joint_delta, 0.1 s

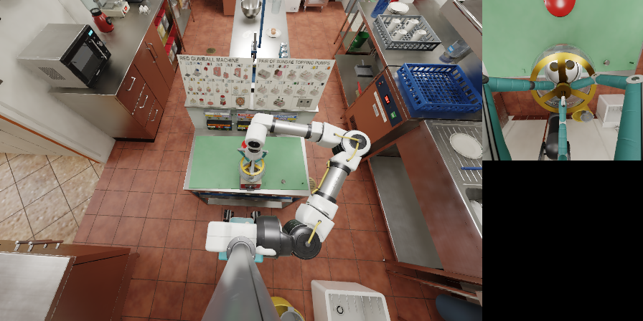R joints 104 34 -95 115 -79 88 21, 376 -42 1191, 0 -1 -100, -51 -86 1, 35, tips 0 -24 167, 20 12 168, -20 12 168. Torso joints 524. Base. Camera 35 -4 2026, 40 3 -92, 6 -100 0

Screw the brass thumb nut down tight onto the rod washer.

R478502526504487519108499t500501500i500500500m500500500 B500500500
